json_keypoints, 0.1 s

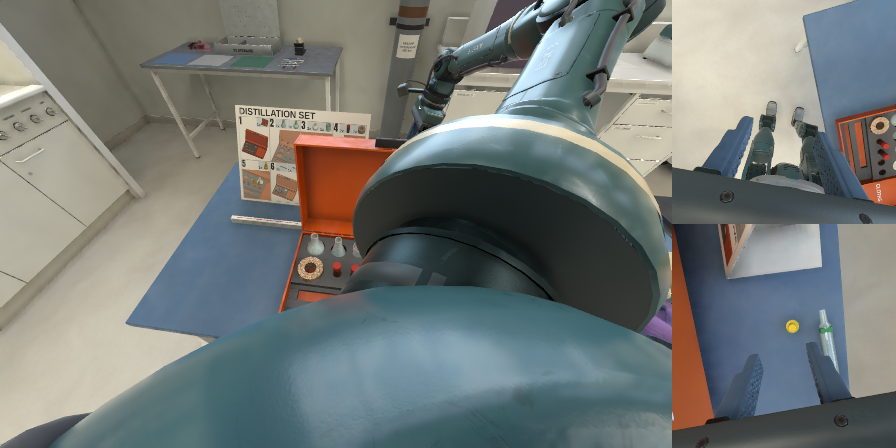R 251 -701 195, 19 13 -97, 55 -84 -1, 44. L 360 104 434, 9 1 -100, 0 -100 -1, 60. Base. Head -55 50. Camera 74 -63 572, 37 -53 -77, -82 -57 0
{"right": {"points": [228.3, -716.2, 311.9, 233.0, -673.6, 195.3, 268.2, -727.6, 194.8]}, "left": {"points": [349.6, 102.6, 553.0, 360.2, 63.4, 433.2, 360.4, 143.7, 433.8]}, "base": [0.0, 0.0, 0.000], "head": [-0.959, 0.872]}

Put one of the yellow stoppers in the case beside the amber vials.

{"right": {"points": [232.3, -717.4, 279.1, 237.0, -675.6, 162.2, 272.1, -729.6, 162.0]}, "left": {"points": [349.7, 102.7, 553.0, 360.2, 63.5, 433.2, 360.5, 143.8, 433.8]}, "base": [-0.1, -0.1, 0.000]}
